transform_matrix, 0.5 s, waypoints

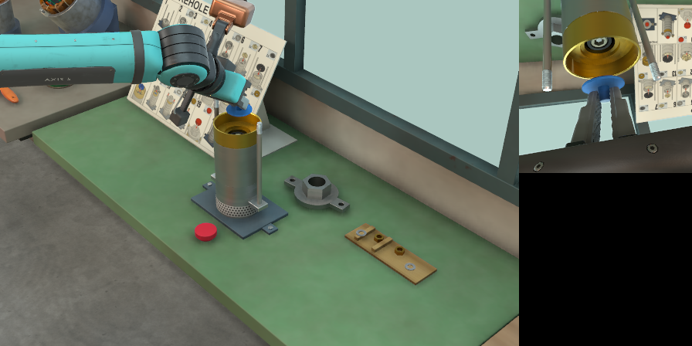R 827 -180 1053, 66 24 -71, -35 94 -1, 13. Camera 85 -1229 1779, 50 66 -57, 80 -60 0
matrix: -0.660 -0.351 0.665 0.827 -0.253 0.936 0.243 -0.180 -0.708 -0.007 -0.707 1.053; gripper: 0.013

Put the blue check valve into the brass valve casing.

matrix: -0.648 -0.404 0.645 0.825 -0.286 0.915 0.285 -0.176 -0.706 0.001 -0.709 1.039; gripper: 0.009
